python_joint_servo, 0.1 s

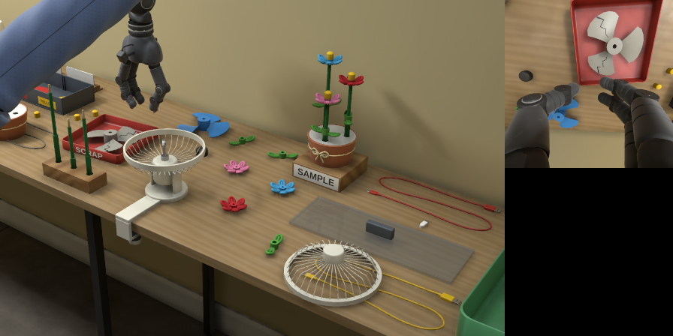R joints -37 134 28 104 -64 29 73, 732 -475 103, 0 1 -100, 48 88 1, 34, tips 0 -28 176, 15 28 178, -15 28 178. Torso joints 452. Base. Camera -1004 -922 903, 87 9 -49, 11 -99 1
arm.servo_j([-0.647, 2.338, 0.497, 1.808, -1.119, 0.497, 1.282])
arm.gripper.move(0.034)
arm.move_thumb(0.000, -0.028, 0.176)
arm.move_index(0.015, 0.028, 0.178)
arm.move_middle(-0.015, 0.028, 0.178)
torso.move(0.452)
base.move(0.000, 0.000, 0.000)

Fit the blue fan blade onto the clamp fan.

arm.servo_j([-0.666, 2.335, 0.485, 1.734, -1.135, 0.506, 1.364])
arm.gripper.move(0.037)
arm.move_thumb(0.000, -0.031, 0.177)
arm.move_index(0.015, 0.029, 0.178)
arm.move_middle(-0.015, 0.029, 0.178)
